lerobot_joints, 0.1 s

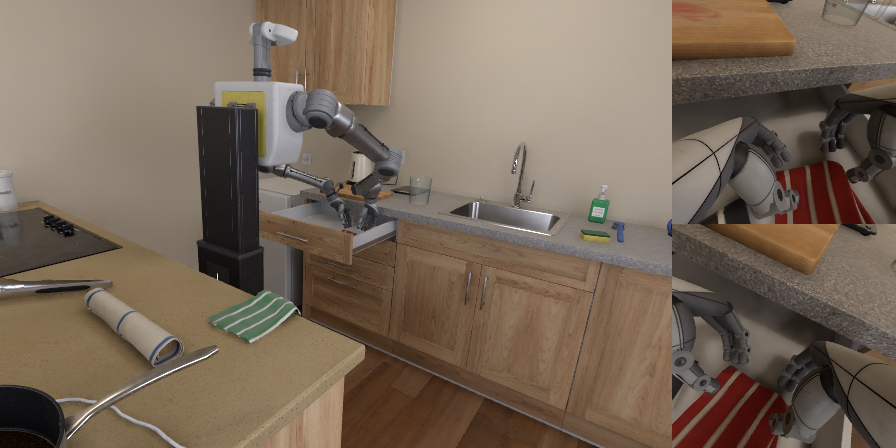R joints 56 28 -85 70 59 -48 72, 662 -87 816, -40 22 -89, 91 -3 -41, 39, tips 14 23 134, 25 78 135, 7 78 135, -11 79 131. L joints 46 21 -66 64 61 -42 61, 665 6 815, -37 -53 -77, -91 3 41, 39, tips 14 -23 134, 25 -78 135, 7 -78 135, -11 -79 131. Torso joints 894. Base. Camera -1019 -1088 1400, 79 55 -28, 58 -82 4
{"right_j1.pos": 55.7, "right_j2.pos": 28.4, "right_j3.pos": -85.5, "right_j4.pos": 70.3, "right_j5.pos": 58.6, "right_j6.pos": -47.6, "right_j7.pos": 71.7, "right_grip.pos": 37, "right_thumb_x.pos": 14.1, "right_thumb_y.pos": 22.9, "right_thumb_z.pos": 133.8, "right_index_x.pos": 24.7, "right_index_y.pos": 78.0, "right_index_z.pos": 135.3, "right_middle_x.pos": 6.5, "right_middle_y.pos": 77.8, "right_middle_z.pos": 135.1, "right_ring_x.pos": -11.2, "right_ring_y.pos": 78.7, "right_ring_z.pos": 131.3, "left_j1.pos": 45.8, "left_j2.pos": 20.8, "left_j3.pos": -66.2, "left_j4.pos": 63.9, "left_j5.pos": 60.5, "left_j6.pos": -41.6, "left_j7.pos": 61.4, "left_grip.pos": 37, "left_thumb_x.pos": 14.1, "left_thumb_y.pos": -23.0, "left_thumb_z.pos": 133.7, "left_index_x.pos": 24.8, "left_index_y.pos": -78.0, "left_index_z.pos": 134.9, "left_middle_x.pos": 6.9, "left_middle_y.pos": -77.8, "left_middle_z.pos": 135.0, "left_ring_x.pos": -11.3, "left_ring_y.pos": -78.7, "left_ring_z.pos": 131.1, "t1.pos": 893.6, "forward.pos": 0.0, "left.pos": 0.0, "turn_left.pos": 0.0}

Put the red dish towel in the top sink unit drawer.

{"right_j1.pos": 55.8, "right_j2.pos": 31.0, "right_j3.pos": -84.7, "right_j4.pos": 75.4, "right_j5.pos": 55.7, "right_j6.pos": -48.8, "right_j7.pos": 74.9, "right_grip.pos": 37, "right_thumb_x.pos": 14.0, "right_thumb_y.pos": 23.1, "right_thumb_z.pos": 133.8, "right_index_x.pos": 24.7, "right_index_y.pos": 78.1, "right_index_z.pos": 135.3, "right_middle_x.pos": 6.5, "right_middle_y.pos": 77.9, "right_middle_z.pos": 135.0, "right_ring_x.pos": -11.2, "right_ring_y.pos": 79.2, "right_ring_z.pos": 130.9, "left_j1.pos": 45.1, "left_j2.pos": 23.1, "left_j3.pos": -65.6, "left_j4.pos": 69.4, "left_j5.pos": 56.8, "left_j6.pos": -42.6, "left_j7.pos": 65.1, "left_grip.pos": 37, "left_thumb_x.pos": 14.4, "left_thumb_y.pos": -23.0, "left_thumb_z.pos": 133.7, "left_index_x.pos": 24.8, "left_index_y.pos": -78.1, "left_index_z.pos": 134.9, "left_middle_x.pos": 6.9, "left_middle_y.pos": -77.8, "left_middle_z.pos": 134.9, "left_ring_x.pos": -11.2, "left_ring_y.pos": -79.1, "left_ring_z.pos": 131.6, "t1.pos": 893.7, "forward.pos": 0.0, "left.pos": 0.1, "turn_left.pos": 0.0}
